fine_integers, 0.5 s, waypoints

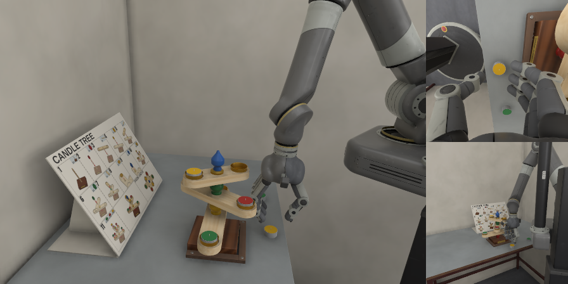R 251 315 82, 2 2 -100, 83 56 3, 49, tips 0 -37 176, 30 36 178, 0 35 178, -30 36 178. Base. Camera -138 942 544, 67 -65 -34, -69 -73 3
25057,31470,8151,14736,27625,397,4945,0,-3738,17601,3034,3577,17776,0,3537,17815,-3034,3578,17785,0,0,0

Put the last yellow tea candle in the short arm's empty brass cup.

26116,31662,4590,15606,27025,517,4902,0,-3725,17524,3034,3588,17773,0,3479,17788,-3034,3592,17782,-7,0,3
